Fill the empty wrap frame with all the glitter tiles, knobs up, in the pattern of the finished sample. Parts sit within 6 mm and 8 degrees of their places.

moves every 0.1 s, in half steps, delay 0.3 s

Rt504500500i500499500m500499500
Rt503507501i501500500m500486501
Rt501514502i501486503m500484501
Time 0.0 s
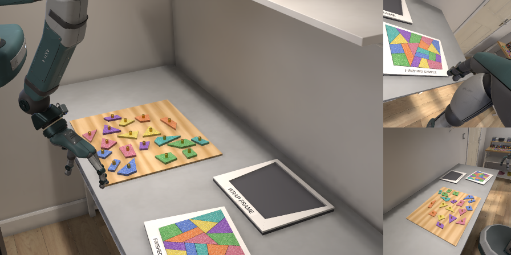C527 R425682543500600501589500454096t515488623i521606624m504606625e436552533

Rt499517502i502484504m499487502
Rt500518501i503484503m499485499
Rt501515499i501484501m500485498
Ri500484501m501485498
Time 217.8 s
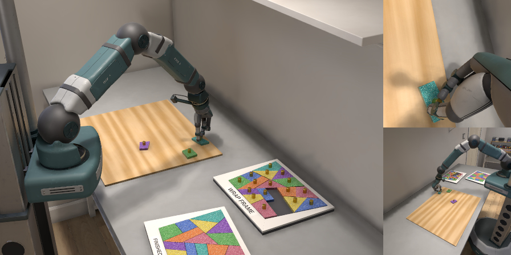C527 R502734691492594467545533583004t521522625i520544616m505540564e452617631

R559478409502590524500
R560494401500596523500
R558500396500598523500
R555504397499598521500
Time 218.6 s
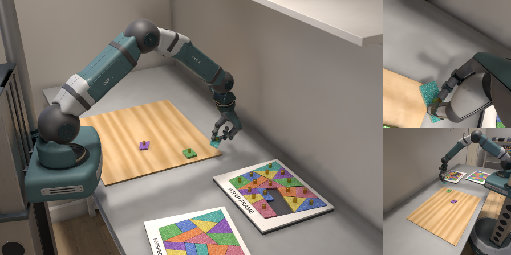C527 R519725661449586504586551506004t521522625i520543616m505540564e462612615

R539500406492594516500
R538500410490594515500
R536498413488592515500
R535498417486590514500
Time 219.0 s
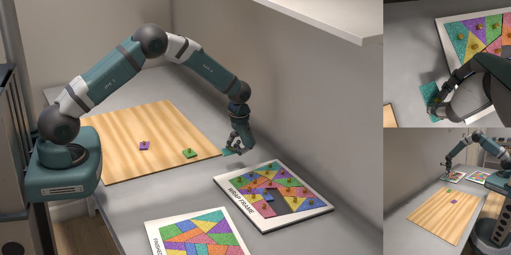C527 R529725642453580538562560450004t521522625i520543616m505540564e469613605

R534498421484590515500
R537496424482588515500
R538496427480586514500
R539496429478584513500
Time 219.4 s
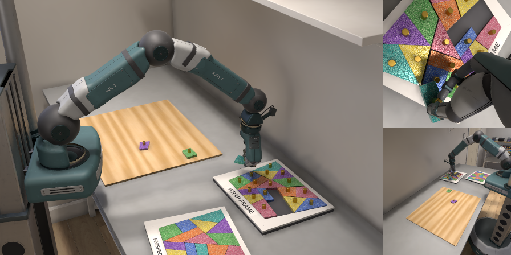C527 R538725623477580556509559420004t521522625i520543616m505540564e473615596

R537502435478580513500
R536516443479570511500
R529530455481558510500
R521534473487536506500
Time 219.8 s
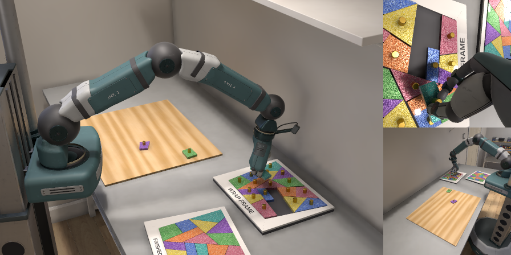C527 R547725607503586551453546425004t521522625i520543616m505540564e479622590

R509526486493518502500
R504512495
hold
R499500502500500500500
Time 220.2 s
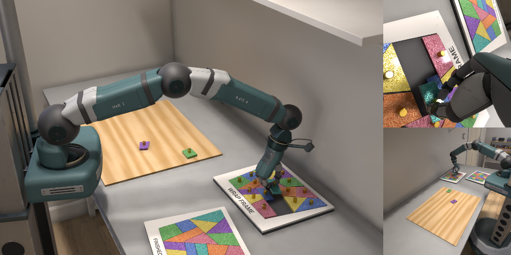C527 R553730596514593535422533446004t521522625i520543616m505540564e485636586

R499500502
hold
R503496499502494501500
R504494495505488504500
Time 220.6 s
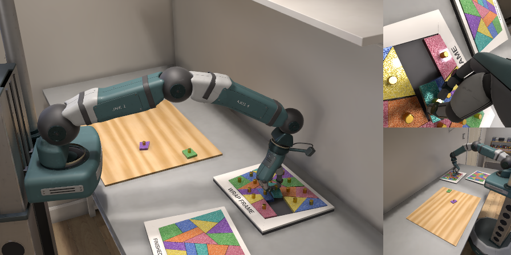C527 R554731596515593534421532448004t521522625i520543616m505540564e485637586

R506496496506486507500
R504500495507486505500
hold
R501498498502496501500
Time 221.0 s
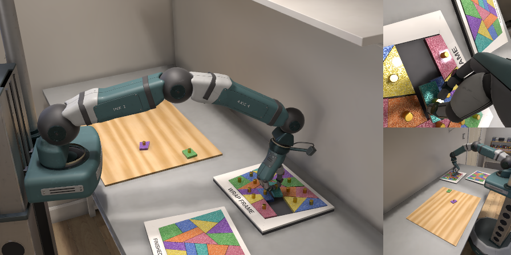C527 R554731595513593536423532445004t521522625i520543616m505540564e486638586

hold
hold
R502502501i500497498
R502504501t500505500i500498499
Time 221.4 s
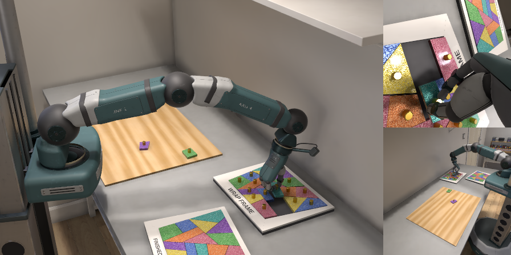C527 R555731595508592539426532441004t521522625i520543616m505540564e486641585

R502506501
R500508500
R500510500t499505499
R500510500
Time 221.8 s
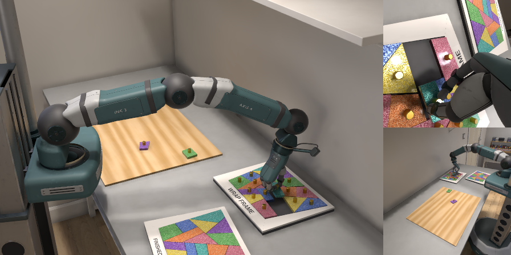C527 R555731595508592539426532441004t521522626i520544616m505540564e487642585

R497512501
R497512503
R497512503500498500500
R497510503
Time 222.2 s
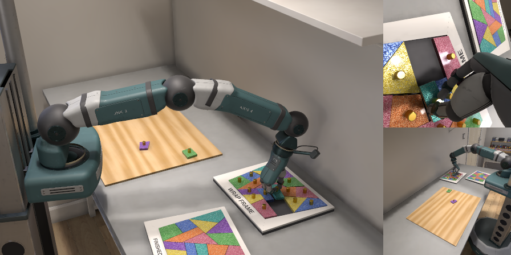C527 R555733595508592539426532441004t520523626i520544617m505540564e487644585

hold
hold
hold
R497500501
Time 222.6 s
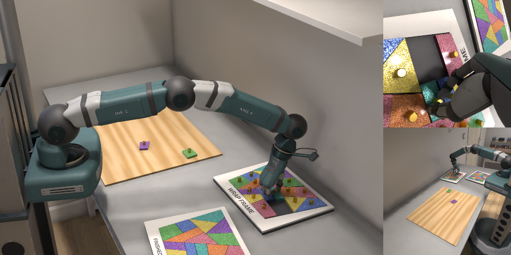C527 R554735596508592539426532441004t520523626i520544617m505540564e487644585

R497498503500502500500
R496498500
R496500499
hold
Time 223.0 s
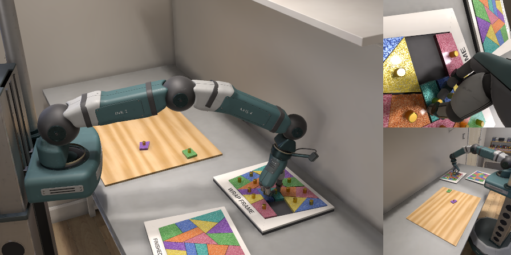C527 R554736596508592539426532441004t520523626i520544617m505540564e487644585

R499500497500500500500
hold
hold
Rt500496500i500499500
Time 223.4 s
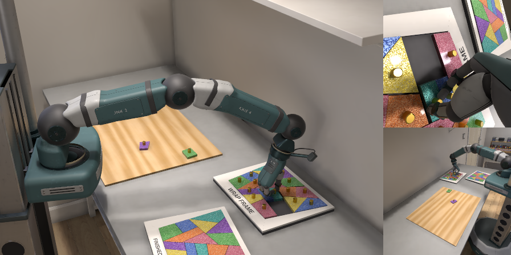C527 R553735596508592539426532441004t520523626i520544617m505540564e487643586

Rt501495500
hold
Rt501495500i500499500
Rt500495500i500499500
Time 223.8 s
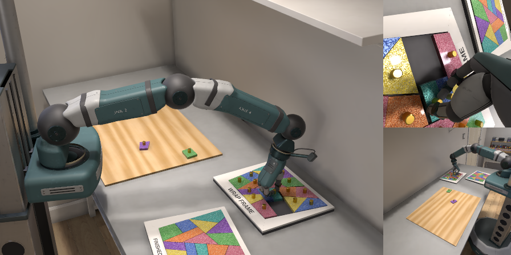C527 R553736596508592539426532441005t520522626i520544617m505540564e487642585

Rt498496500
Rt498497500
hold
Rt499499500i500500501
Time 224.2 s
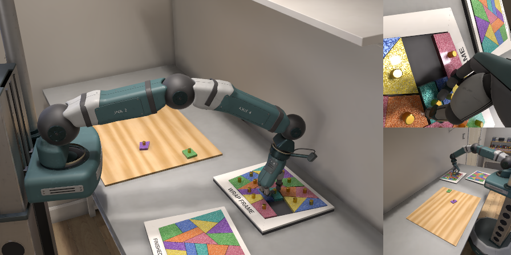C527 R553736596508592539426532441011t521516626i520543617m505540564e487642585

hold
Ri500501501
hold
R500498500t499501500
R498490499
R496478500
R489470507
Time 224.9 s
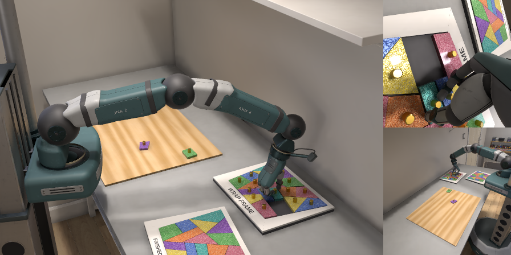C527 R553735596508592539426532441014t519513626i520543618m505540564e487642585

R477468517498498499500
R452478538498496499500
R429492555498494499500
R410498571496490499500
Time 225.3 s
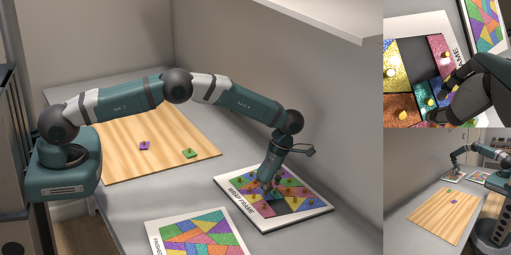C527 R552731596508592539426532441013t518514626i520543618m505540564e486638586

R401500578496488499500
R395498581496486499500
R394500580497484497500
R396500579497484497500
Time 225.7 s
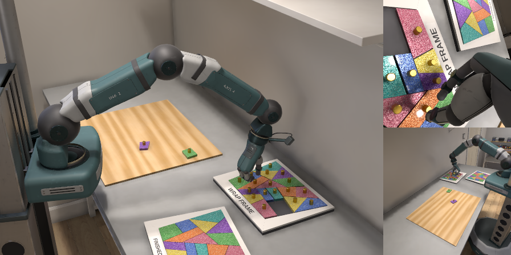C527 R536729609508592537430532436013t518514626i520543618m505540564e479623592

R397500577496482499500
R399500578496480499500
R399500576499478497500
R399500576499478497500
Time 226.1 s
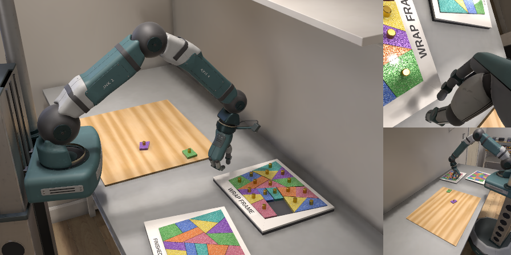C527 R514729626506593536438532428013t518514626i520543618m505540564e468611603

R399498576499476497500
R399498576499474497500
R401500576499474497500
R403500577499474497500
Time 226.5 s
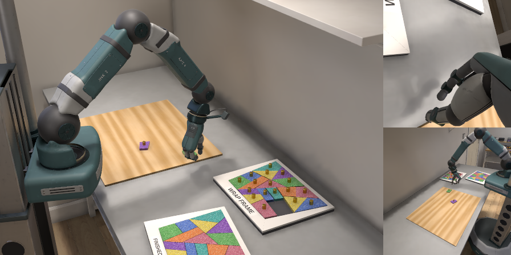C527 R491729643503594535451532419013t518514626i520543618m505540564e456604613

R403500577499474497500
R404500575499474497500
R408502575499476497500
R421506564501478498500
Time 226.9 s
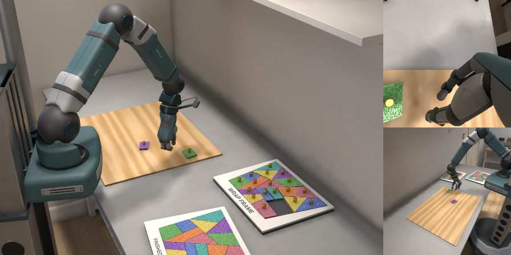C527 R469729660499594534468532411013t518514626i520543618m505540564e443601624

R437510554501482498500
R464512534503490499500
R483512517503494499500
R498508506
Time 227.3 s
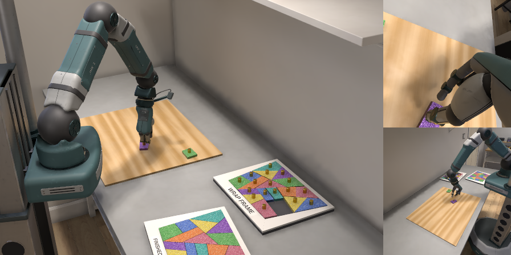C527 R449730675495594533484532407013t518514626i520543618m505540564e431603633

R502502501500500500500
hold
hold
R501506498
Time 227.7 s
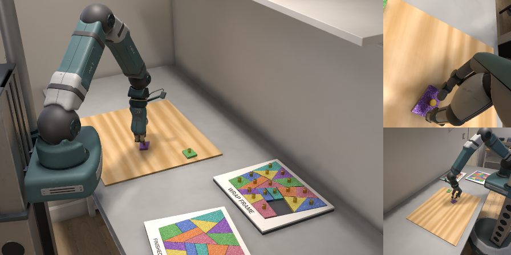C527 R445732679495594534488533406013t518514626i520543618m505540564e427605636

R500512500
R500516500
R498518499
R499516497
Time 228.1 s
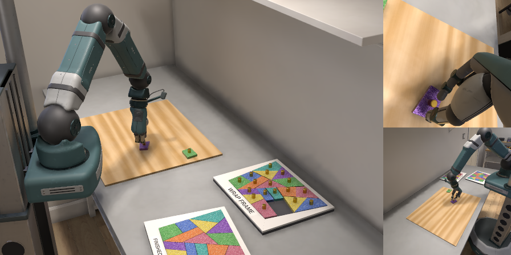C527 R446733679495594533487533406013t518514626i520543618m505540564e428605636

R500510500
hold
hold
hold
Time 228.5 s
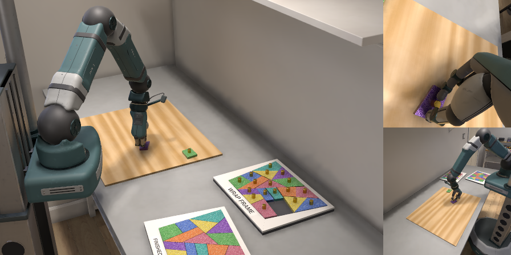C527 R445736679495594533487532406013t518514626i520543618m505540564e428607638

Rt501510499i500498499
hold
Rt501509500i500499499
Rt501508499
Rt501508499
Rt502510498i500498498
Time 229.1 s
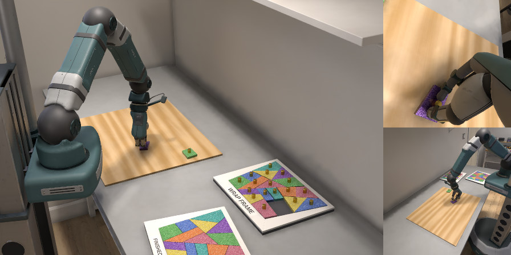C527 R446736679495594533487533406007t519520625i520543618m505540564e428607638

Ri500496498
Rt502508499i500495497
Rt502506499
hold
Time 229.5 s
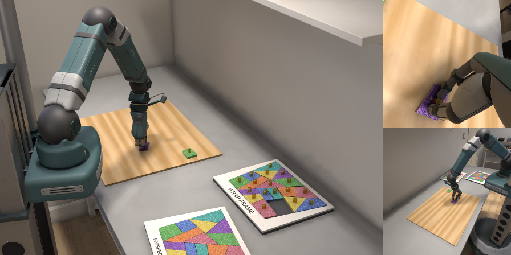C527 R446736679495594533487533406004t519523625i521545618m505540564e428607638

hold
R504488495
R514472486504496501500
R533452468509490505500
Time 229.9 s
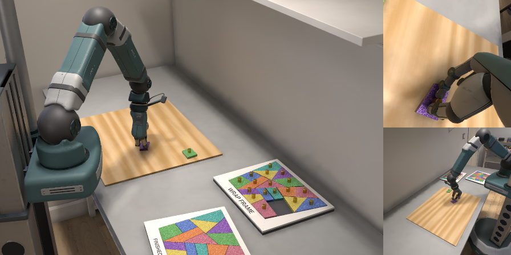C527 R446736679495594533487533406004t520523625i523544618m505540564e428607638

R556444448512484507500
R577456430516478508500
R588476418521474508500
R593494411521472506500
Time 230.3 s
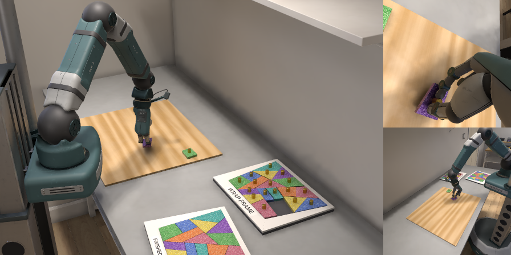C527 R450729675491593537491536407004t520523625i523543618m505540564e429603633

R595502411521470501500
R593504415520470499500
R593504415518470496500
R595504416515470493500
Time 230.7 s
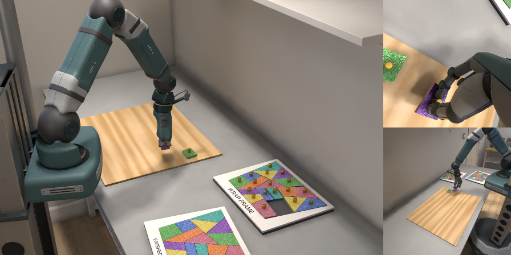C527 R469725657479586547506549413004t520523625i523543618m505540564e438595618

R598502415514468490500
R598502415513464488500
R600502415509462486500
R601502418507460486500
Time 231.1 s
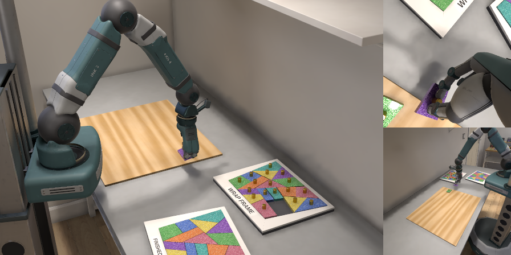C527 R489725639470580552526559423004t520523625i523543618m505540564e448594606

R602500416504458484500
R602500416502454484500
R602500416500452483500
R601498418496452482500
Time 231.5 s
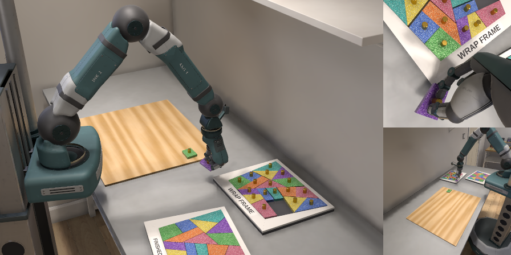C527 R510725621463580547551560438004t520523625i523543618m505540564e457596595

R601498418494450483500
R600498420492446482500
R600498420489444483500
R598498421485444482500
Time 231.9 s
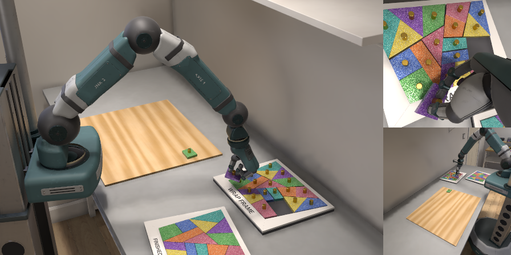C527 R530725603459585533576552460004t520523625i523543618m505540564e465602586

R592502423485446484500
R580520434484452486500
R564538447485460488500
R540540466491474490500
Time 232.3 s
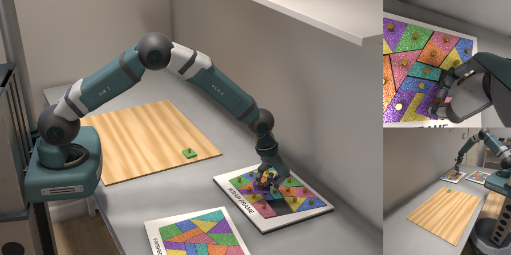C527 R551725585461592509591540490004t520523625i523543618m505540564e473611579

R521528484496486494500
R507514494
hold
hold
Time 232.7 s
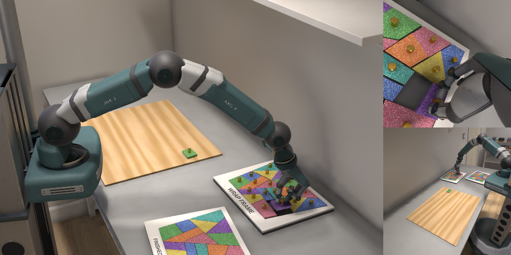C527 R563731575467594492594533510004t520523625i523543618m505540564e480622574

R500500500500500500500
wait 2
R501496498500504500500
R500494496502506501500
R500496494503508499500
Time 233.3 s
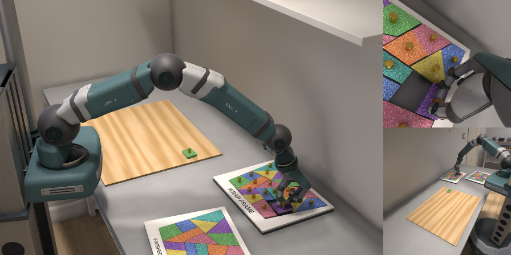C527 R564732574468594491594533511004t520523625i523543618m505540564e481623574

R500502494503508499500
hold
hold
hold
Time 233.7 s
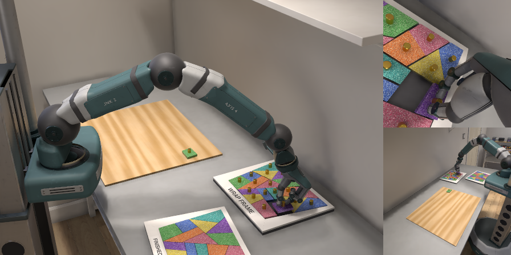C527 R564732574468594493594532508004t520523625i523543618m505540564e480623574

R499502502t499502500i499498499
R500504504t500502500
R500506504
R499508502t501503500
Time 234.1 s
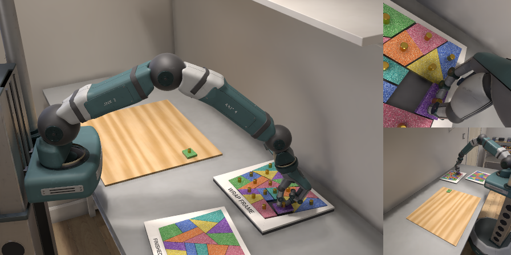C527 R564732573468595494594532506004t520523625i523543618m505540564e480623573

R498510499t502503500
R500512500
R499510502
R499508502
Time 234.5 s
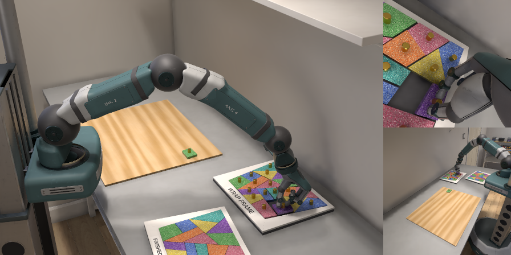C527 R564734574468595494594532506005t520522626i523544618m505540564e481624574

R499502497
R500498494
R501498492
R500500494
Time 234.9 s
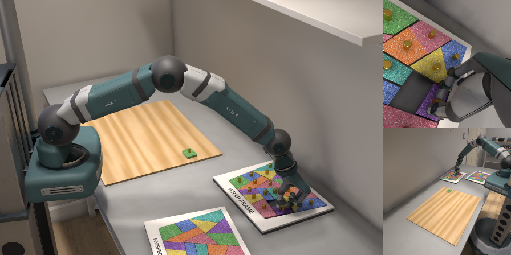C527 R563736574468595494594532506005t521521626i523543618m505540564e481625574

R497502497
R496504499
R496502499
hold
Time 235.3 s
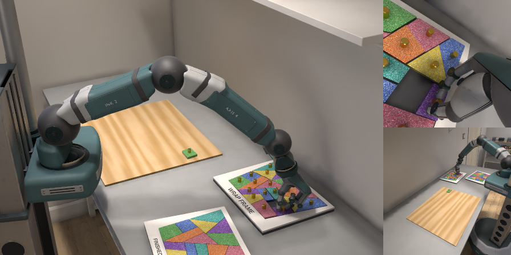C527 R564736573468595494594532506005t521521626i523543618m505540564e481625573

Rt499503500
Rt498502500i499498499
Rt497496500i499499500
Rt498496500
Rt499496500
Rt500495500
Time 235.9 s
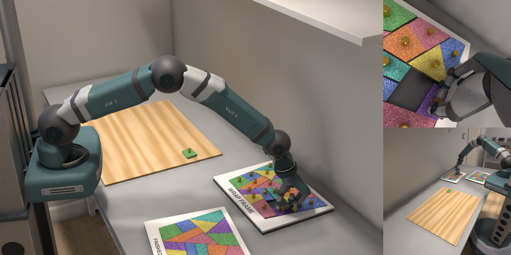C527 R563736573468595494594532506005t521522626i523544618m505540564e481625573

Rt501496500
Rt501496500
Rt500497500
Rt500497500
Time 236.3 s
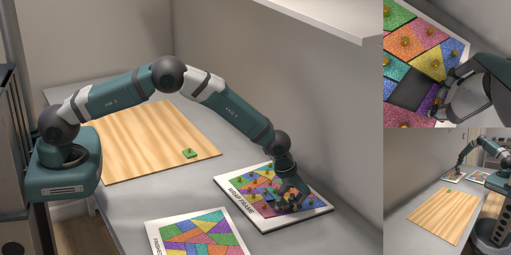C527 R563736573468595494594532506010t519517626i523544619m505540564e481625573

hold
Ri500499500
hold
hold
hold
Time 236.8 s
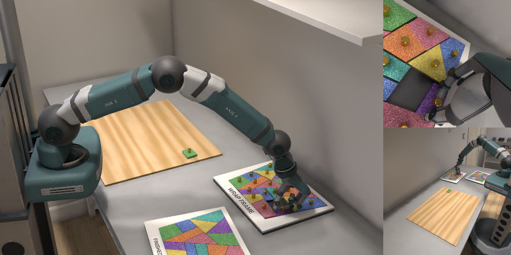C527 R563736573468595494594532506015t520512626i523545619m505540564e481625573

R504502500
R506500500
R506488500
R501476503
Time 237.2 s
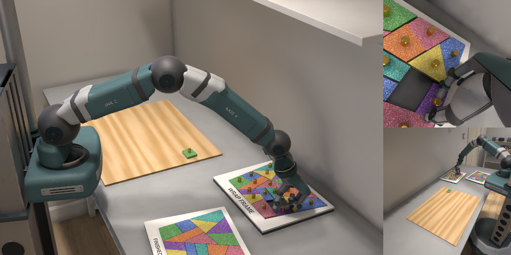C527 R563736573468595494594532506015t520512626i523545619m505540564e481625573

R492468510500498500500t499501500
R483466523500494500500t499501500
R467476548498484499500t499501500
R449490573496476499500t499501500
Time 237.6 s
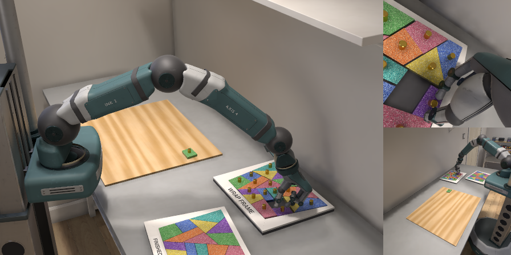C527 R564733573468595494594532506015t520512626i523544619m505540564e481624573

R434498593496468499500t499501500
R426500603496464499500t499501500
R422500607494462498500t500500499
R420500611496462499500
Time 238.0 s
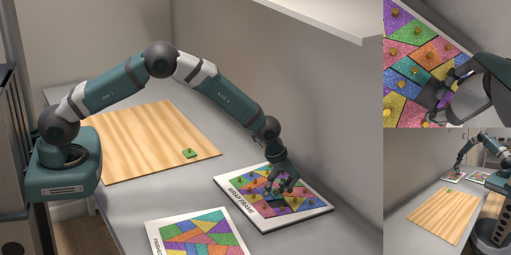C527 R556729584470595488593531518014t519513626i523544619m505540564e477616578

R420500611496460499500
R420500611494458498500t500501500
R420500613494458498500t500501500
R418500612496458499500
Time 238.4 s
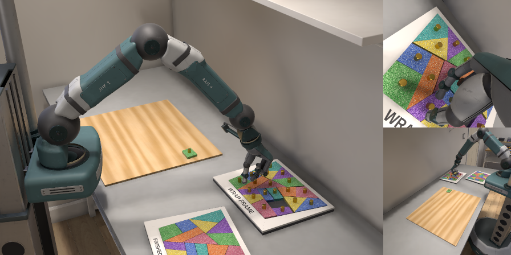C527 R540729606477595477586531542013t518513625i523544619m505540564e470607588

R416500612497456497500
R416498612497456497500
R415500614497454497500
R416500612497454497500
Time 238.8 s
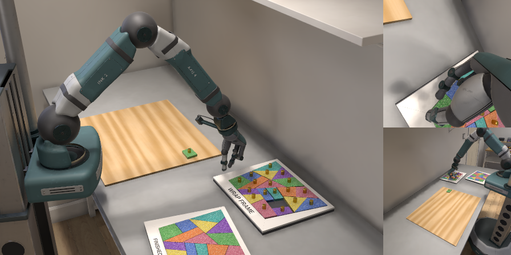C527 R523729628487594468569531565013t518514625i523544619m505540564e462602599

R415500609498456495500
R416500605498456495500
R425506594497462497500
R437510577499470497500
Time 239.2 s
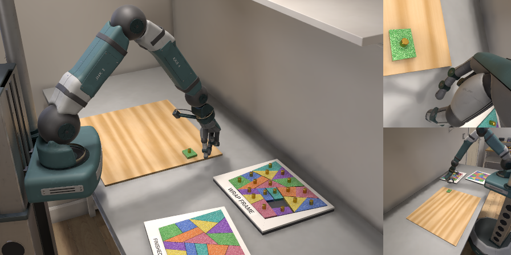C527 R507729650502593464545531583013t518514625i523544619m505540564e454600610

R458514550501480498500
R478514526501490498500
R491510512
hold
